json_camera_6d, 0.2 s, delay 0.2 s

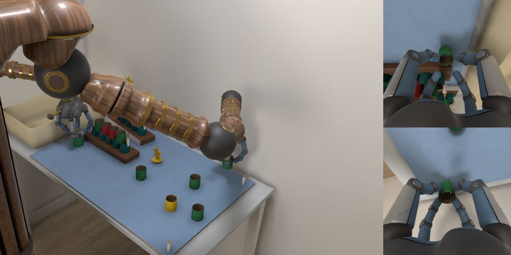R 155 132 1600, 1 83 55, 17 -54 82, 41, tips 0 -30 178, 30 0 178, 0 31 178, -31 -1 178. L -535 12 1750, -3 76 64, -99 6 -11, 56, tips 0 38 179, 37 0 178, 0 -38 179, -38 0 179. Base. Camera 1021, 7 -86 -50
{"right": {"position": [0.155, 0.132, 1.600], "rotation": [-0.985, -0.088, 0.148, 0.172, -0.543, 0.822], "gripper": 0.041, "thumb": [0.000, -0.030, 0.178], "index": [0.030, 0.000, 0.178], "middle": [0.000, 0.031, 0.178], "ring": [-0.031, -0.001, 0.178]}, "left": {"position": [-0.535, 0.012, 1.750], "rotation": [0.119, 0.642, -0.758, -0.992, 0.056, -0.109], "gripper": 0.056, "thumb": [0.000, 0.038, 0.179], "index": [0.037, 0.000, 0.178], "middle": [0.000, -0.038, 0.179], "ring": [-0.038, 0.000, 0.179]}, "base": [0.000, 0.000, 0.000]}

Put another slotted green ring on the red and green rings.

{"right": {"position": [0.071, 0.081, 1.601], "rotation": [-0.992, -0.067, 0.105, 0.124, -0.542, 0.831], "gripper": 0.026, "thumb": [0.000, -0.027, 0.176], "index": [0.024, 0.000, 0.175], "middle": [0.000, 0.024, 0.176], "ring": [-0.027, 0.000, 0.176]}, "left": {"position": [-0.535, 0.012, 1.750], "rotation": [0.120, 0.641, -0.758, -0.992, 0.056, -0.109], "gripper": 0.056, "thumb": [0.000, 0.038, 0.179], "index": [0.037, 0.000, 0.178], "middle": [0.000, -0.037, 0.179], "ring": [-0.038, 0.000, 0.179]}, "base": [0.000, 0.000, 0.000]}
